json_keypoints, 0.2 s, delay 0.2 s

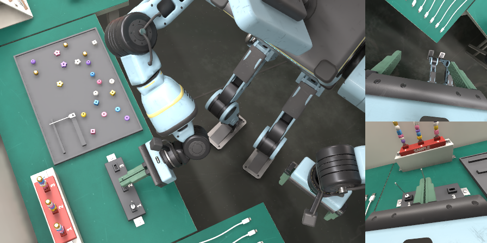R 625 -84 872, 85 -40 -34, -42 -91 1, 1. L 426 284 1056, 0 0 -100, 0 -100 0, 110. Base. Camera 833 216 2099, -32 -22 -92, -64 76 4
{"right": {"points": [523.4, -36.0, 913.3, 629.9, -74.4, 872.1, 620.8, -93.7, 872.2]}, "left": {"points": [425.9, 283.9, 1175.9, 426.0, 219.0, 1055.9, 426.0, 349.0, 1055.9]}, "base": [0.0, 0.0, 0.000]}

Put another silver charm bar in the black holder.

{"right": {"points": [523.4, -34.8, 900.3, 629.5, -74.3, 859.2, 620.7, -92.7, 859.3]}, "left": {"points": [426.1, 283.9, 1175.8, 426.2, 219.0, 1055.8, 426.1, 349.0, 1055.8]}, "base": [0.0, -0.1, 0.000]}
